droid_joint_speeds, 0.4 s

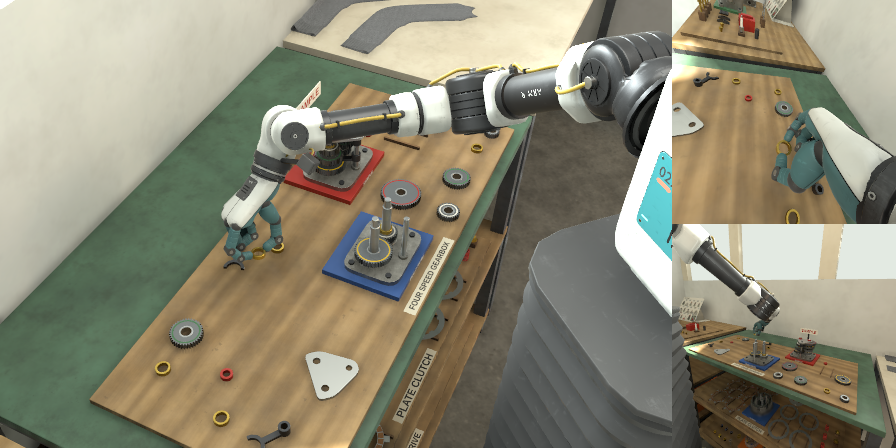R joints 5 51 83 81 -60 -21, 436 -452 94, -7 31 -95, 97 23 0, 10, tips 18 30 106, 18 65 107, 6 45 64, -10 43 57, -21 42 52. Torso joints 400. Camera 629 448 1074, -25 -67 -70, -94 34 1

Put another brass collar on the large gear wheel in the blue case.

[0.00, -0.01, 0.01, -0.03, -0.01, 0.02, 1.00, 0.000, 0.000, 0.000, 0.000, 0.000, 0.000, 0.000, 0.000, 0.000, 0.000, 0.000, 0.000, 0.000, 0.000, 0.000, 0.000]
